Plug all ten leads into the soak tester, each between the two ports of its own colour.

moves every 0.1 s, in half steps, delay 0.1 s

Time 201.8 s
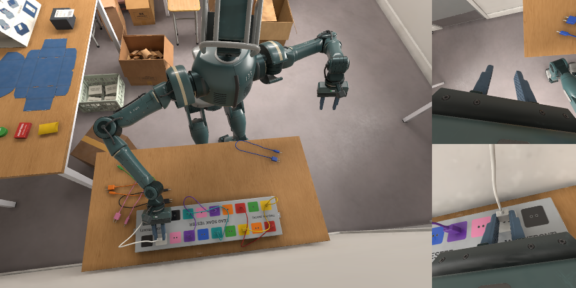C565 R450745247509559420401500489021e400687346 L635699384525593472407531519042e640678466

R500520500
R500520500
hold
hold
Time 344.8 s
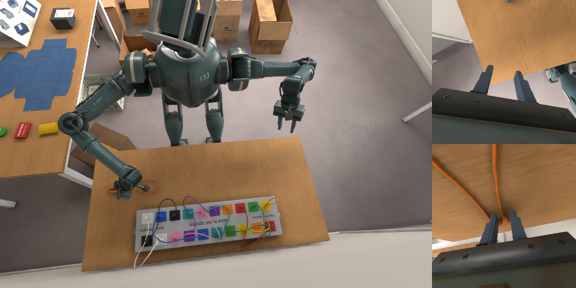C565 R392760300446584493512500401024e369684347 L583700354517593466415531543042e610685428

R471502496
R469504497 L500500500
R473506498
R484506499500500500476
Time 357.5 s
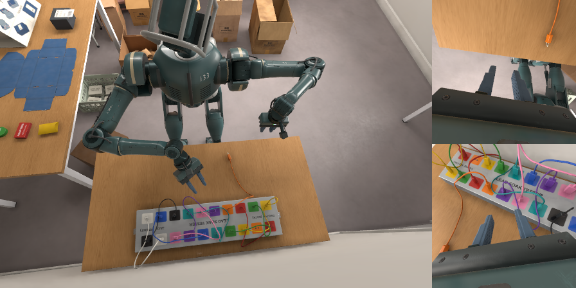C565 R488726298544574449428495431042e392690334 L564714361496600509400497494032e611672416

R397476535507504515500e424470539 L466526512524472505500
R397478535507504515500e425470543 L464526512524470505500
R397478536507506515500 L464526514526472505500e493486467
R397476536507506515500 L470522511527472502500
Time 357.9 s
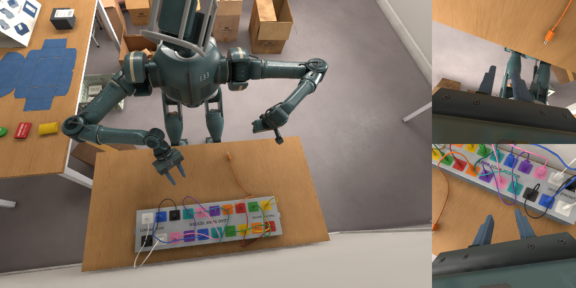C565 R469721304535579450427491433042e375682342 L557719363489597523403496474032e610668409

R399472534507504513500 L473516508525474501500
R397478536507504515500 L479516509520478500500e497506476
R397476536507504515500 L489508504515484501500e496508482
R399476536507506515500 L496504501508492500500
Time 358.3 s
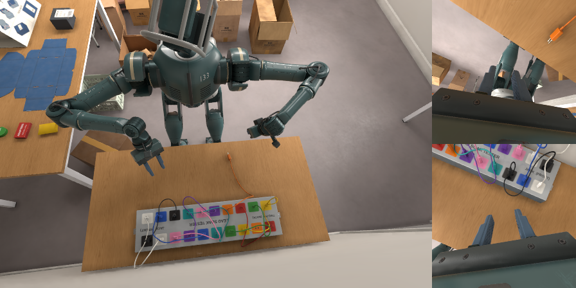C565 R447715312525585453425486435042e360677356 L551723365482591538410501456032e609666402

R399476534507506515500
R397476535507504515500 L500500500
R397474536507504515500
R397474536505506515500
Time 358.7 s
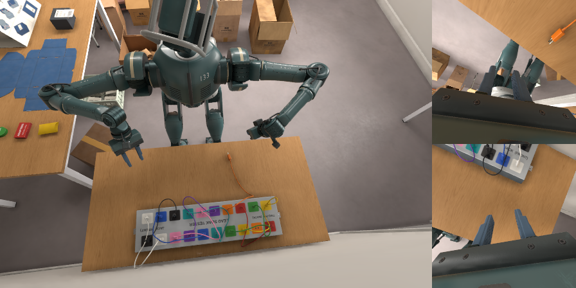C565 R422709321513589457425480437042e349675373 L550723365481589541412503453032e609666401

R399474536505506515500
R399476536507506515500
R399476534507504515500
R408478530505504513500
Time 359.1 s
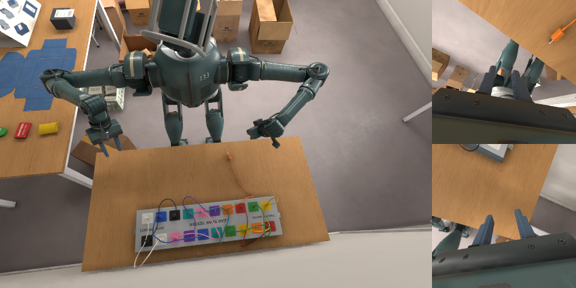C565 R400704329502592460425475439042e343676392 L550723366481589541412503453032e609666401

R422480527505506513500
R445486520504506511500
R468492511504504509500
R485498505
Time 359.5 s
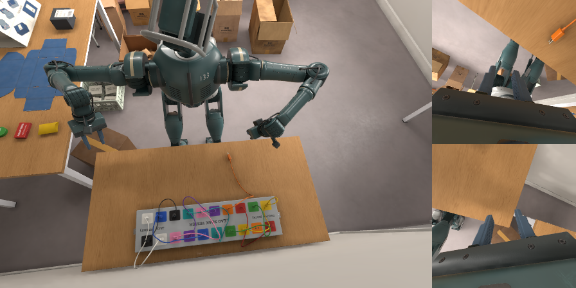C565 R385700334492593463425470441042e342677404 L550723366481589541412503453032e609666401

R496500501500500502500
hold
hold
B501499495
B504497482
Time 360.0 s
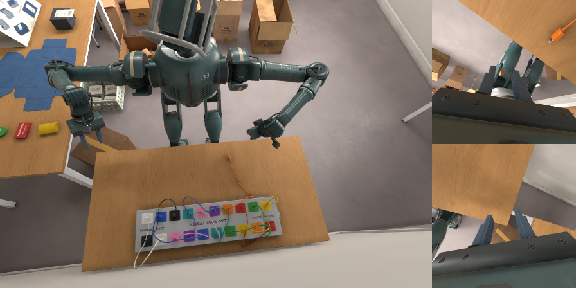C565 R384700334491593464426469441042e342677405 L550723365481589541412503453032e609666401

B507494465
B509491450
B511489441
B511488440
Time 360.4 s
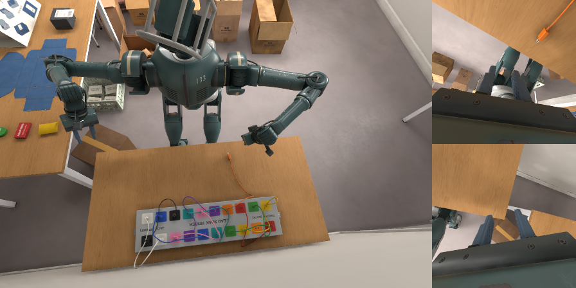C565 R377700339488593464422469446042e339677415 L545723358484589542409502459032e604666386

R500500500 B510490448
B507493462
B503496480
hold
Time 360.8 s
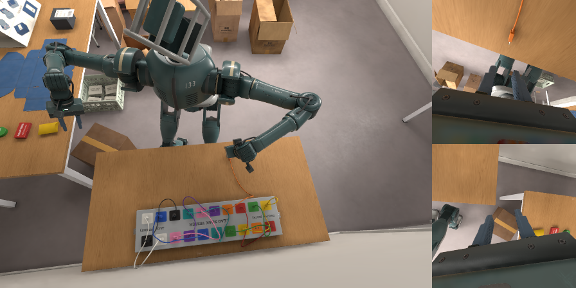C565 R358700353482593467413469461042e335677432 L527723342492589544403503476032e592666361

hold
hold
hold
hold
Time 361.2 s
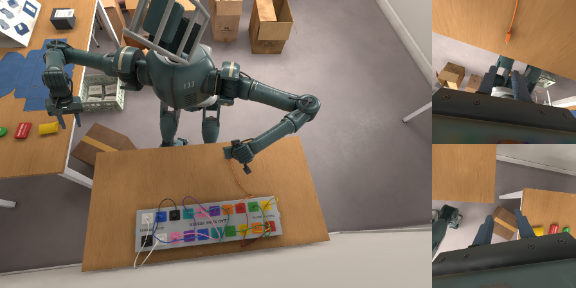C565 R357700354482593467413469462042e335677433 L526723341492589544403503477032e591666360

L500546500
L502592502
L504602501e497532486
L502584500e500532490
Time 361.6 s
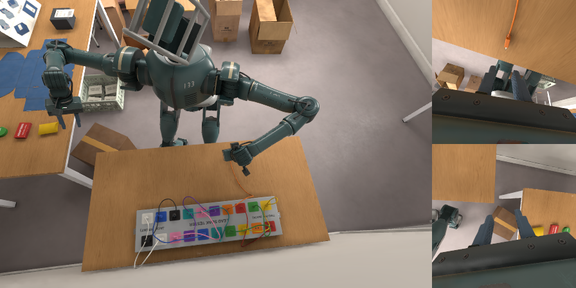C565 R357700354482593467413469462042e335677433 L526733341492589544403503477032e591669359

L500550500
hold
L500500500
hold
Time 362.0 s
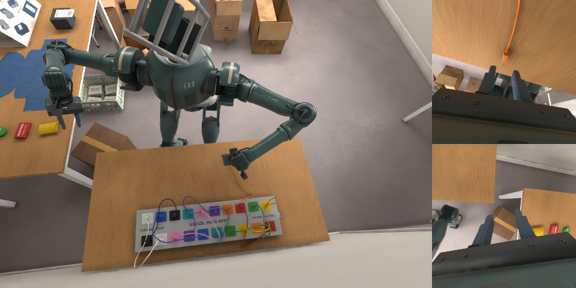C565 R357700354482593467413469462042e335677433 L526745341492589544403503477032e590673357

hold
hold
L500508502505500503500
L499516504511500504500
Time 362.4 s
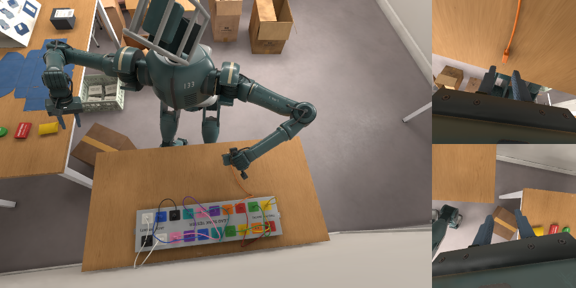C565 R357700354482593467413469462042e335677433 L526745341492589544403502477032e590673357

L500526508520500506500
L500534508524500507500
L499536506526500509500
L499534506526500509500
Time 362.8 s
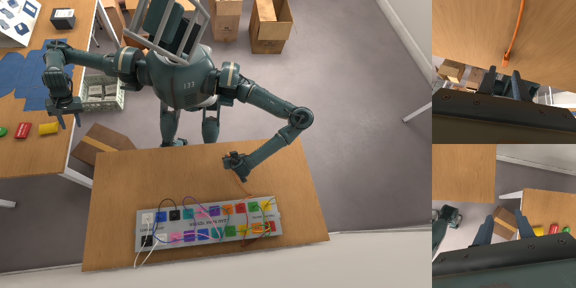C565 R357700354482593467413469462042e335677433 L526750343488582556403501478032e588675353

L499530504522500506500
L498524502515500505500
L500516500e495516495
L502508500e500516502
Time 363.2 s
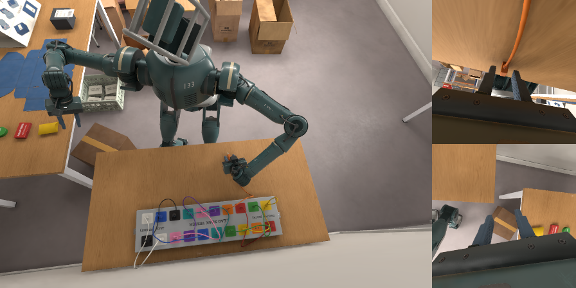C565 R357700354482593467413469462042e335677433 L526757344484571569403500478032e584679347

L500504500
L500502500
hold
L500500500500500500468
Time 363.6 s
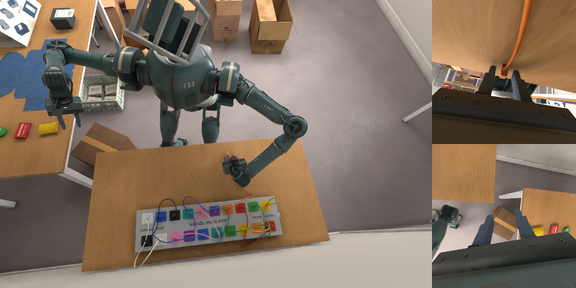C565 R357700354482593467413469462042e335677433 L526758344484571569403500478032e584681348

hold
hold
hold
hold
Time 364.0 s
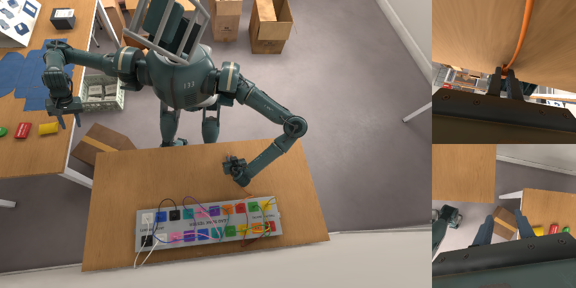C565 R357700354482593467413469462042e335677433 L526758344484571569403500478012e584681348

hold
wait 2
L500486500
L500472498
L494452491498496492500
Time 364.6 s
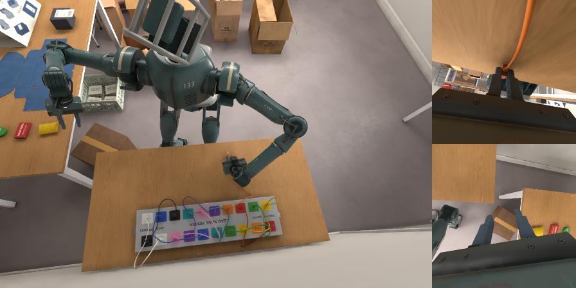C565 R357700354482593467413469462042e335677433 L526758344484571569403500478011e584680348

L486438483497494484500
L478436472495492477500
L470442464492488471500
L464450455491486467500
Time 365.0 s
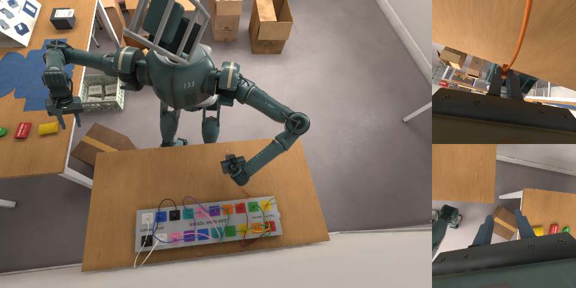C565 R357700354482593467413469462042e335677433 L523745340489574566404509473011e584676347

L461456451489486468500
L458462448489486470500e442462451
L458466446487484470500
L457468444487484468500
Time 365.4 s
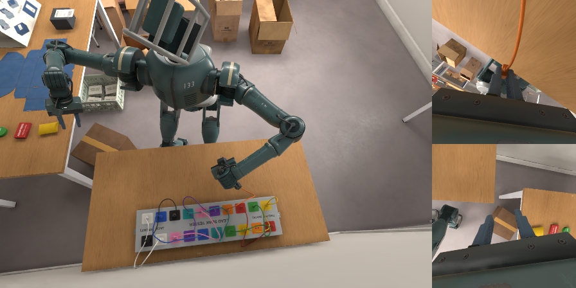C565 R357700354482593467413469462042e335677433 L515735330501580559412529462011e574669338

L457470444485484470500
L461470441485484470500
L467470440485484470500
L476472436483484471500
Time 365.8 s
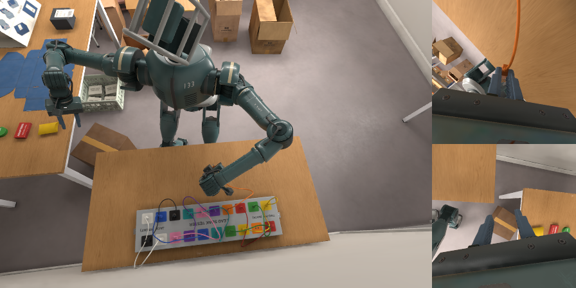C565 R357700354482593467413469462042e335677433 L506728317513584552426543448011e559662329

L487474431482484473500
L501480428482484473500
L517484429482484473500
L533490434480484474500
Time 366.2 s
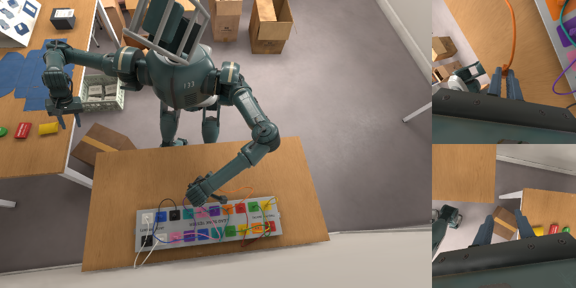C565 R357700354482593467413469462042e335677433 L502723304523586545441549436011e546657324

L544494439480484474500
L554500447480484474500e484488499
L559504452478486474500e492488502
L562506456478486474500
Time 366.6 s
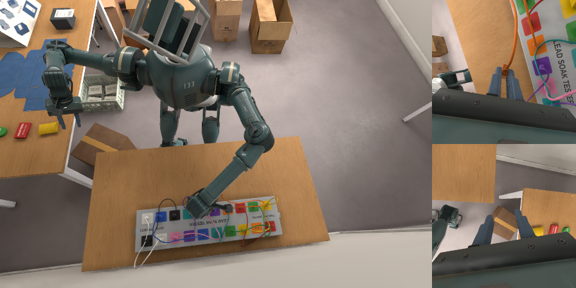C565 R357700354482593467413469462042e335677433 L511721289537586535463549421011e540655324

L565508459478484474500
L568510463476484476500
L568508463475486477500
L566508463475486477500
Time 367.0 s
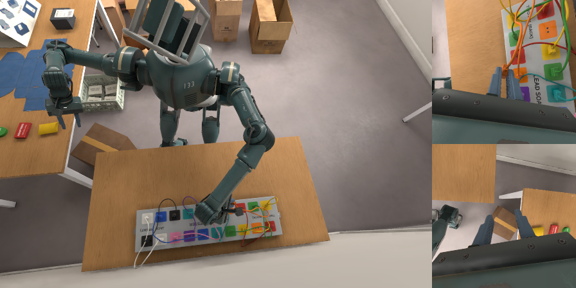C565 R357700354482593467413469462042e335677433 L526723280550583526482540410011e541655324

L566510463475486479500e512512499
L566512463475486479500e516522499
L564518464473486479500e518530496
L554532468473486479500e513540493
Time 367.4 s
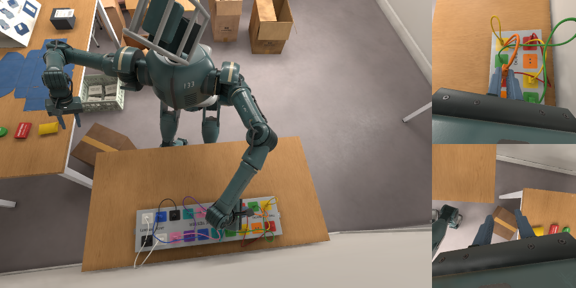C565 R357700354482593467413469462042e335677433 L540725272560578517497523403011e543658324

L545546470473488479500e504546491
L530552477478490482500e498546492
L513550485483494489500e494538493
L504536491491498496500
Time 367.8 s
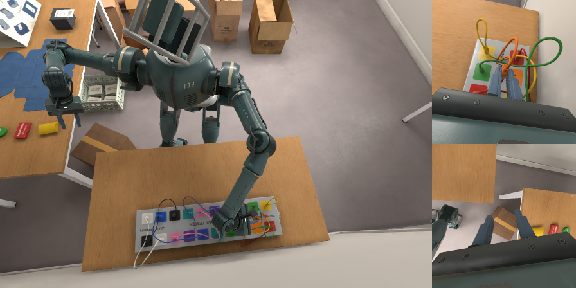C565 R357700354482593467413469462042e335677433 L550734266570571509509504401011e545667322

L501522496498500498500
hold
L500504500
hold
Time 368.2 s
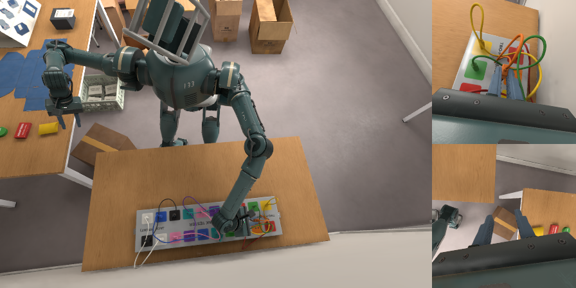C565 R357700354482593467413469462042e335677433 L551739264572569508510500401011e543671321

hold
L496500519499498504500
L491500533499498506500
L485502507
L482504471500500502500
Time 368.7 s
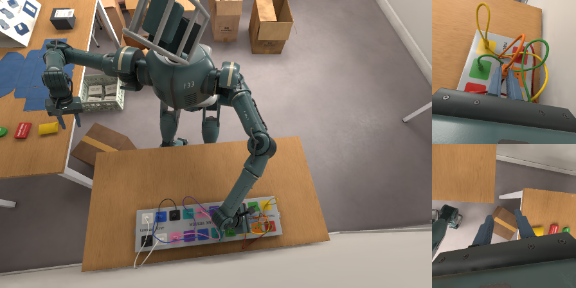C565 R357700354482593467413469462042e335677433 L550739268570571507511499401011e547669322

L486506456
L497506456
L501506457
L502504454
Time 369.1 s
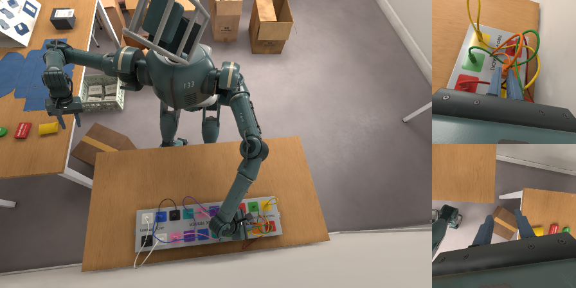C565 R357700354482593467413469462042e335677433 L547740262569572508511500401011e538674320

L503504456
L501504459
L515504476
L535502499
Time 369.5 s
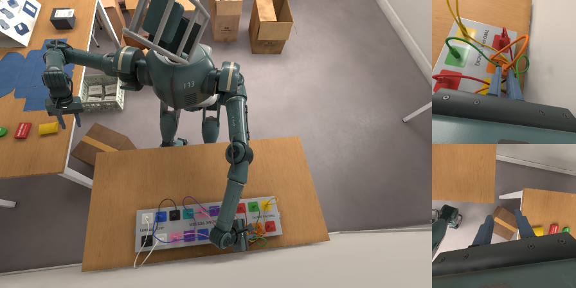C565 R357700354482593467413469462042e335677433 L548741252569572508511501401011e525684318

L552500511
L554500515
L527500521e554482505
L486498528
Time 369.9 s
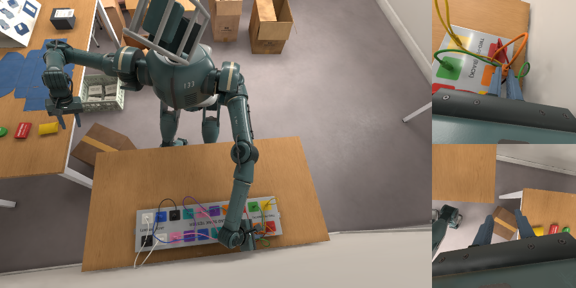C565 R357700354482593467413469462042e335677433 L557742253569572507511500401011e534681319

L471498525
L482498512
hold
hold
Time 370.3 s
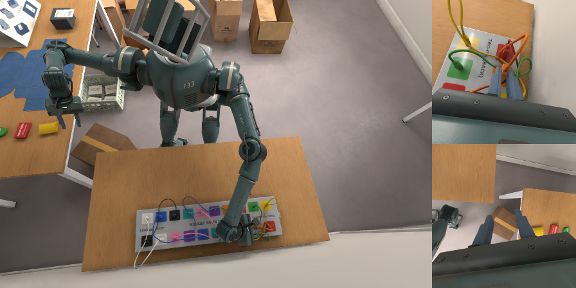C565 R357700354482593467413469462042e335677433 L553741257569572507511500401011e539677320

L498500502
L495500515
L492500530
L490500537
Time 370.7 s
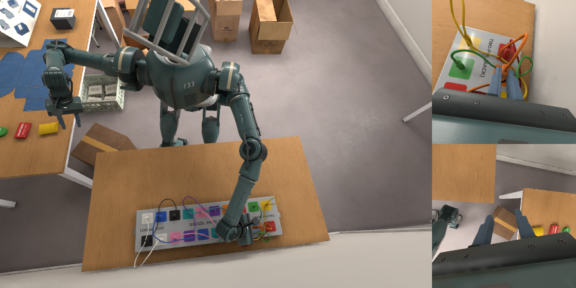C565 R357700354482593467413469462042e335677433 L553741258569572507511500401011e541677320

L490502537
L501504524
L512508508
L511506485
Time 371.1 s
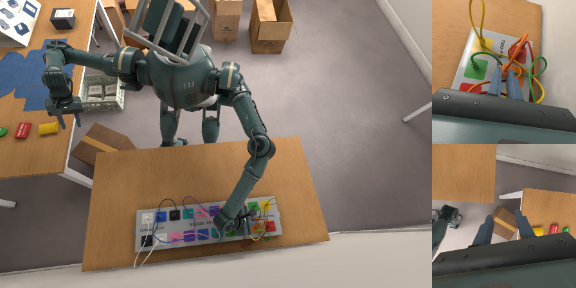C565 R357700354482593467413469462042e335677433 L552742265569572507511500401011e547673322

L505502468
L500500461
L500500463500500500500
L501500477
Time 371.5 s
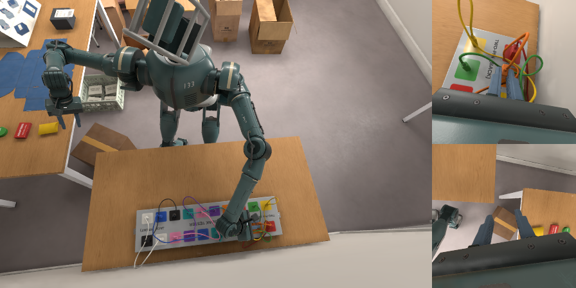C565 R357700354482593467413469462042e335677433 L553742260569572508511500401011e542676321

L500500492
hold
hold
L489500525
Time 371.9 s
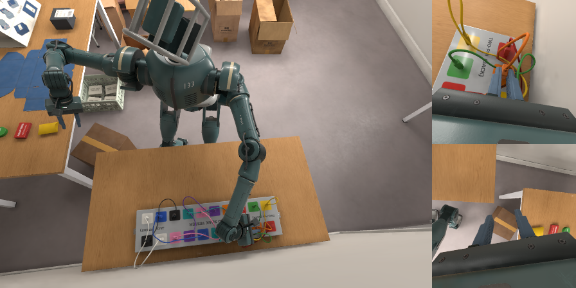C565 R357700354482593467413469462042e335677433 L553743257569572508511500401011e539678320

L478498552
L484498567
L494500567
L516502548
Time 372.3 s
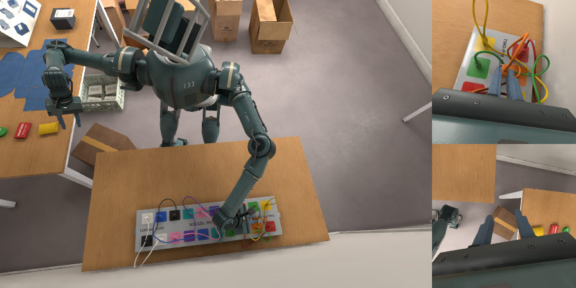C565 R357700354482593467413469462042e335677433 L550742268569572507511500401011e547673322

L536502523
L531500493
L513498466
L496498452
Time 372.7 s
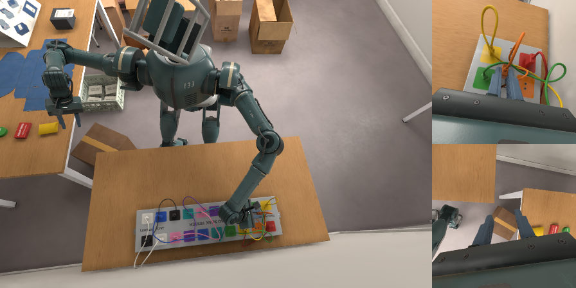C565 R357700354482593467413469462042e335677433 L556742271569572508511500401011e554672325

L489498447
L488498445
L491498451
L496498470
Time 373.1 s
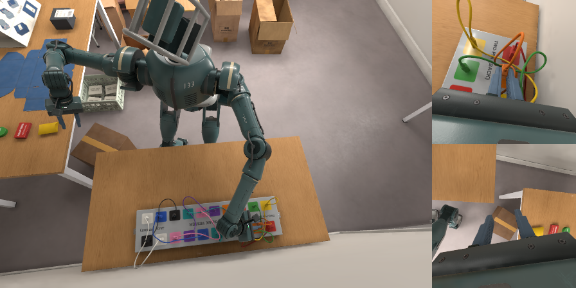C565 R357700354482593467413469462042e335677433 L554742259569572508512501401011e544676321

hold
hold
hold
L500502500
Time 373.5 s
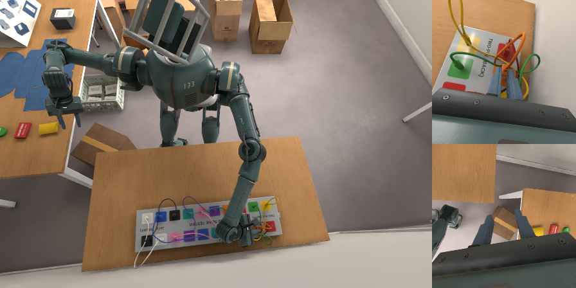C565 R357700354482593467413469462042e335677433 L553742257569572508511500401011e539678320

L500506500
L500510500
L500512500
L500518500
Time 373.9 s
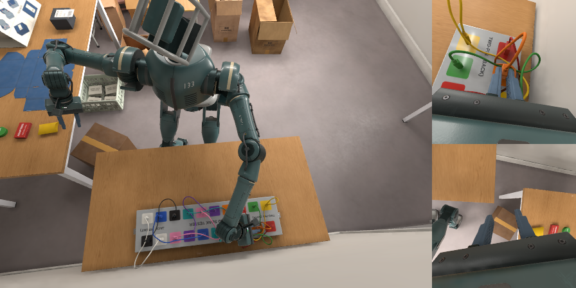C565 R357700354482593467413469462042e335677433 L553743257569572508511500401011e539679320

L500524500
L500520500
hold
hold
